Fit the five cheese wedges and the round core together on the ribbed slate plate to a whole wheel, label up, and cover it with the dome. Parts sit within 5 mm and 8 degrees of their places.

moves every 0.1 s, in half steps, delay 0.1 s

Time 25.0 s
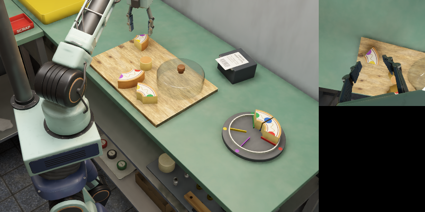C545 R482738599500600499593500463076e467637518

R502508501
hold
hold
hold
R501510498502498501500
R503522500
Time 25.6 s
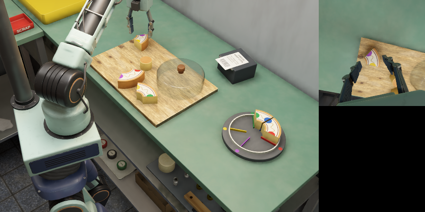C545 R482739599500600500593500463076e467638518

R503532500500498500500
R502536501
R500532500
R500524500501500498477
R500514500
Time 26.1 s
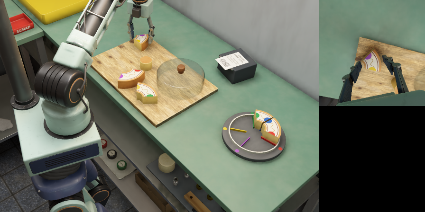C545 R483747599500600500593500464076e468641519

hold
hold
hold
R500470500e506488492
R500436500500500500494
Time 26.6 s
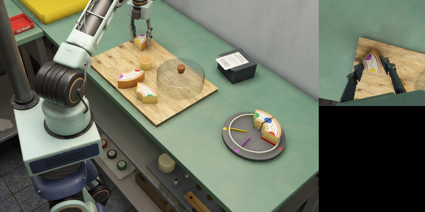C545 R483748599500600500593500464057e468642520

R506410492500504500500
R515402479500508500500
R532414451499522502500
R550434425499538502500
R567462405500550500500
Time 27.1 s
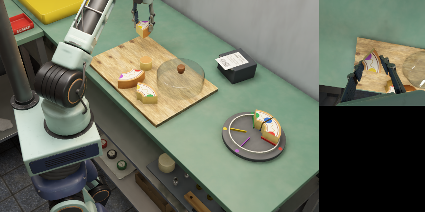C545 R487725592500600501588500453057e469629512

R572484396499556502500
R572498396499558502500
R573500394499558502500
R571498393500556500500
R573498394498556499500
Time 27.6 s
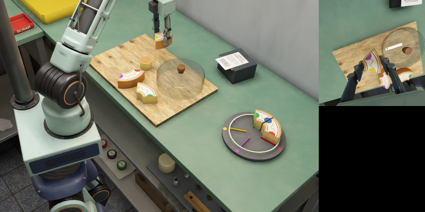C545 R507722564500600501553501415057e473612494

R570500397497556500500
R570500397499556502500
R572498396500556500500
R573498394498556499500
R570500395497556500500
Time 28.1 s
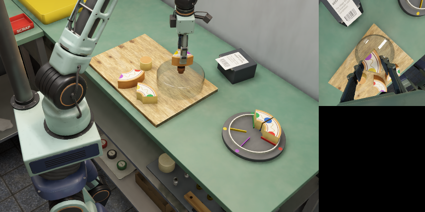C545 R526722536500600501503501400057e475605482

R570500397500556500500
R570498397500556500500
R569498396498556499500
R570500397498556499500
R572500396498556499500
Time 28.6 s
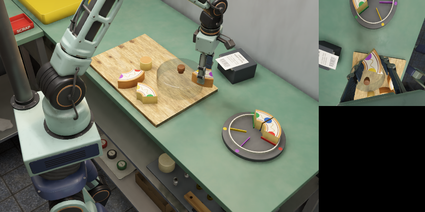C545 R545722508500600500451500413057e480604473

R572500396500556500500
R572500396500556500500
R572502396500556500500
R569510399498554499500
R560532410498546499500
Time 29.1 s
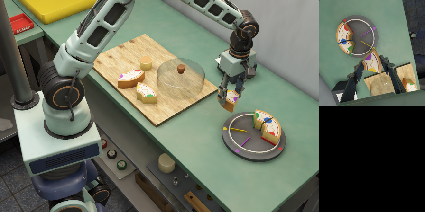C545 R565723480500600500414500450057e489607467

R548556428500536497500
R528560459500520497500
R512548482498508499500
R503526500
hold
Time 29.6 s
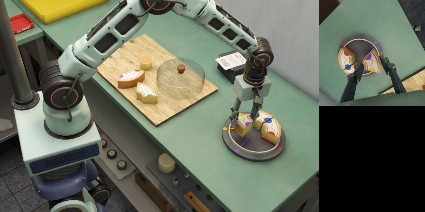C545 R574736466500600500404500471057e500617464

hold
hold
hold
R500504497
R499510494500502500500
R501518496
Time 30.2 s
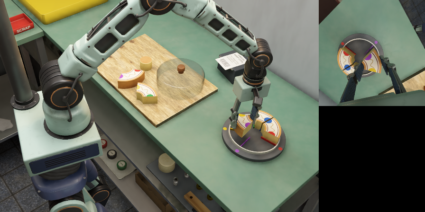C545 R574737466500600500404500471057e500617464

R500526497
R500534500
R500538500
R500532500
R500522500
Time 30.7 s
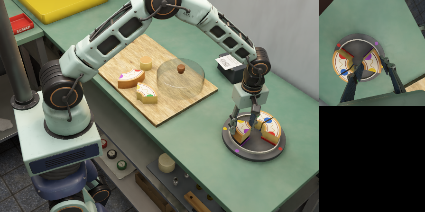C545 R574745466500600500404500471057e504622465

R500514500
R500508500
hold
R500500500
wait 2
R500500500500500500519
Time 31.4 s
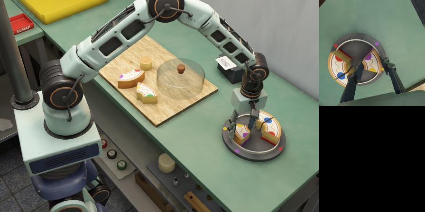C545 R574748466500600500404500471057e505623465

hold
hold
hold
hold
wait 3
R500472500
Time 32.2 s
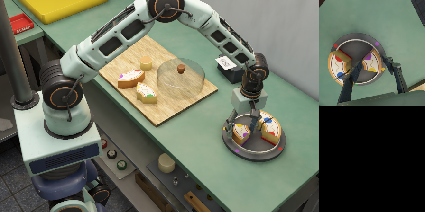C545 R574748466500600500404500471076e505623465

R496442502
R477430512
R454438525500496500500e451448497
R428458542502490501500e442444502
R409478552502486501500e438448509
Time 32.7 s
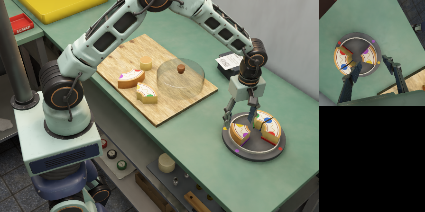C545 R569735469501600500405501470076e497614464

R400494560499482502500
R394498561499480502500
R395500559500480503500
R399500557502482501500
R398502559499482502500
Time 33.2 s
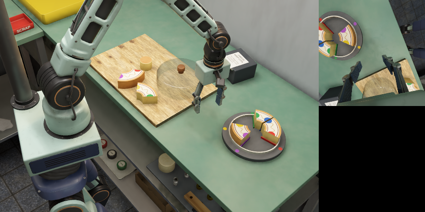C545 R539732485501600500411501453076e476600468

R398500559499482502500
R397500561500482503500
R399500557502482501500
R398502559500480503500
R399502557500482503500
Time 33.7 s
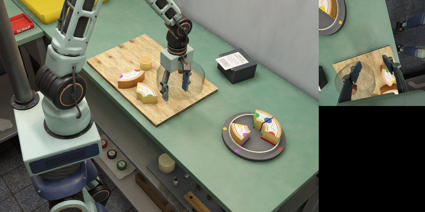C545 R514732500501600500420501440076e465595470

R403510556500484503500
R417520549500486500500
R441530535500490500500
R469530519
R489520507
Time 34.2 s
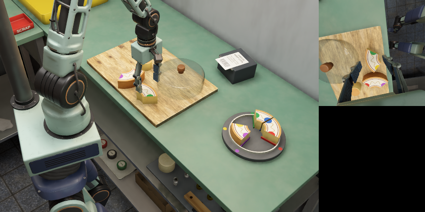C545 R491736513501600500429501430076e457594474

hold
R500500500502500501500
hold
hold
R502510501500498500500
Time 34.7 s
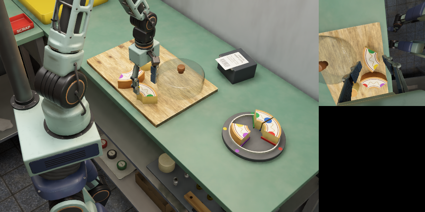C545 R490739514500600500429500429076e458595476

R503522505
R503532505
R502536501
R500530500
R498522499500500500477
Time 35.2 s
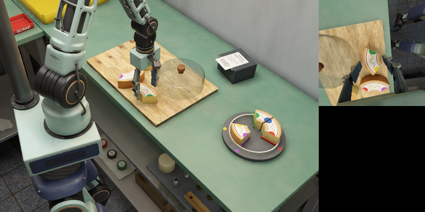C545 R490746514500600500430500429076e462599482

R500512500
R500506500
hold
hold
hold
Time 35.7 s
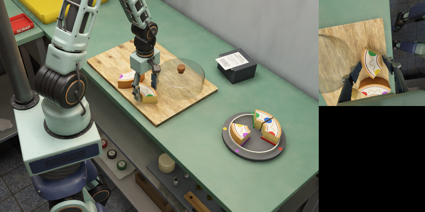C545 R490748514500600500430500429072e463600483

hold
hold
hold
R500468500500500500493
R504436498500498500504
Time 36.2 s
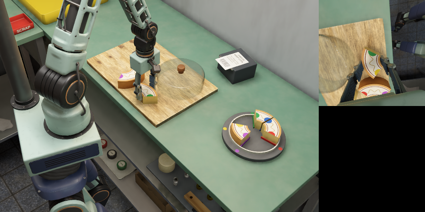C545 R490747514500600500430500429058e463600483

R513416493500494500500
R531414487499490502500
R566428476499474502500
R595454466498458499500
R611480459498450499500
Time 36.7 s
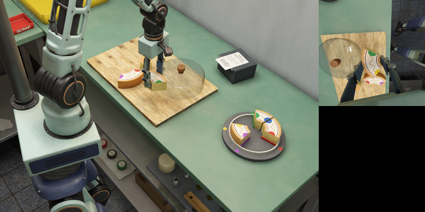C545 R503726510500600500445500417058e458593468

R616494455498448499500
R616500455498448499500
R616500455498448499500
R614500458500448497500
R616498458500448497500
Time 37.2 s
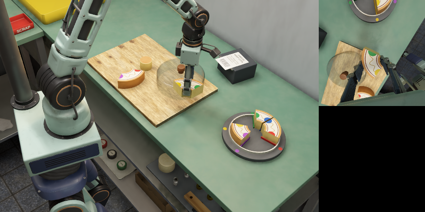C545 R531726499499600499486499401057e472597467

R615498457498448499500
R616498455500448500500
R615500457501448498500
R611504459500448497500
R603520462500452497500
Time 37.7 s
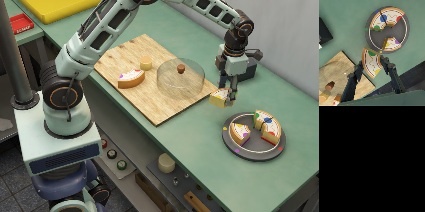C545 R563726487499600500534500406057e491608462

R592536466500460497500
R559544478501474498500
R525540492500488497500
R506524499
hold
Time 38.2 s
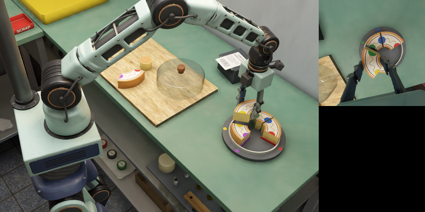C545 R579736481500600499557499418057e506622458

hold
hold
hold
R500504503503500503500
R500510503505500504500
R502518501
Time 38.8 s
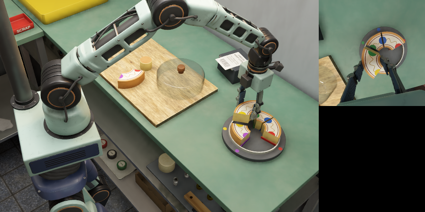C545 R580737481499600501557501418057e506623458

R499526502502500501500
R499534502
R500538500
R500532500
R500522500
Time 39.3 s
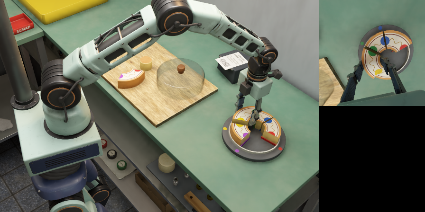C545 R580746482498600502557502418057e510628458

R500512500
R500508500
hold
hold
R498500499
hold
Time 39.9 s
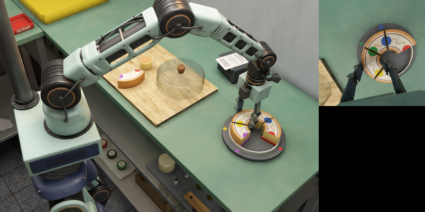C545 R580748482498600502557502418057e511629458

R500500500500500500518
hold
hold
hold
hold
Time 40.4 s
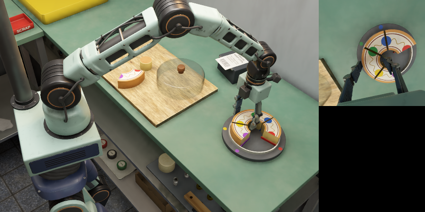C545 R580748482499600502557502418076e511629458

hold
R500472500
R497442500
R488418506
R473416514
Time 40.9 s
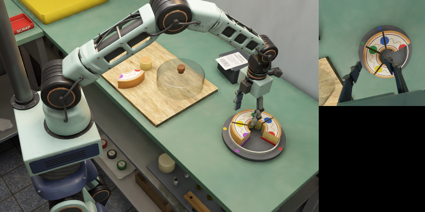C545 R579740482499600502557502418076e509626458

R444428532
R412452545
R396474555500502500500
R393492555
R393500555499502502500
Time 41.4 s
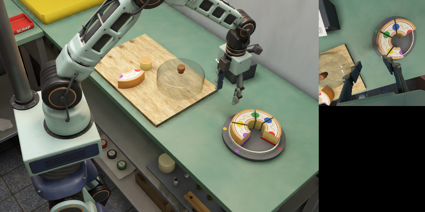C545 R559726492500600502556502417076e494609460

R392500557499502502500
R391500558
R392500557499502502500
R391500558
R393500555
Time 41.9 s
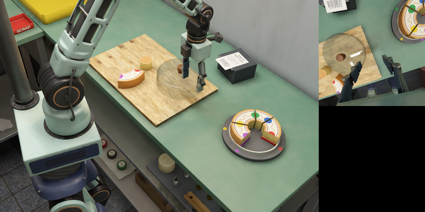C545 R527726509500600500554500416076e475598466

R391500556502502501500
R389500557
R392500560
R394502558499502502500
R392504557
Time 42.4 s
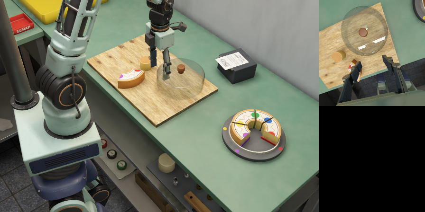C545 R497726524500600500553500415076e462595471

R393510555
R406530550
R423550541500502500500
R454556525
R481546511502500501500
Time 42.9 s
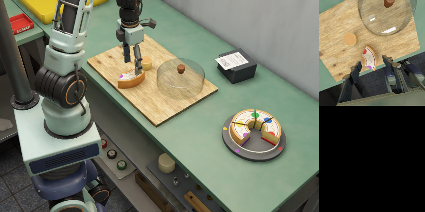C545 R475734536501600499552499415076e458597479

R496526502
hold
R500500500
hold
hold
R503510500
